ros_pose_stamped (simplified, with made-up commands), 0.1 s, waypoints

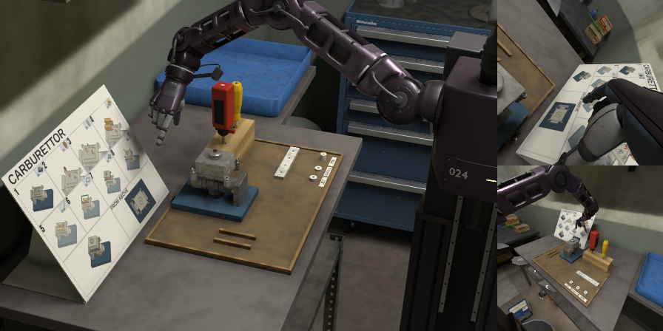R 97 -680 1084, 3 -17 -98, 100 10 2, 61, tips 12 -11 103, 13 89 104, 6 37 62, -9 34 56, -18 33 50. Base. Camera 1512 135 2002, -78 -34 -53, -41 91 1
pose: {position: {x: 0.0969, y: -0.6805, z: 1.0839}, orientation: {x: 0.670, y: 0.737, z: -0.053, w: 0.070}}
gripper: {position: 0.0612}
thumb: {thumb_x: 0.0123, thumb_y: -0.0109, thumb_z: 0.1031}
index: {index_x: 0.0127, index_y: 0.0890, index_z: 0.1037}
middle: {middle_x: 0.0056, middle_y: 0.0368, middle_z: 0.0623}
ring: {ring_x: -0.0087, ring_y: 0.0338, ring_z: 0.0557}
little: {little_x: -0.0176, little_y: 0.0325, little_z: 0.0503}
base: {forward: 0.0000, left: 0.0000, turn_left: 0.000}

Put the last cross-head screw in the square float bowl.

pose: {position: {x: 0.0965, y: -0.6804, z: 1.0485}, orientation: {x: 0.674, y: 0.734, z: -0.054, w: 0.069}}
gripper: {position: 0.0602}
thumb: {thumb_x: 0.0123, thumb_y: -0.0106, thumb_z: 0.1027}
index: {index_x: 0.0128, index_y: 0.0892, index_z: 0.1036}
middle: {middle_x: 0.0056, middle_y: 0.0368, middle_z: 0.0624}
ring: {ring_x: -0.0083, ring_y: 0.0339, ring_z: 0.0554}
little: {little_x: -0.0173, little_y: 0.0325, little_z: 0.0502}
base: {forward: 0.0001, left: 0.0004, turn_left: 0.000}
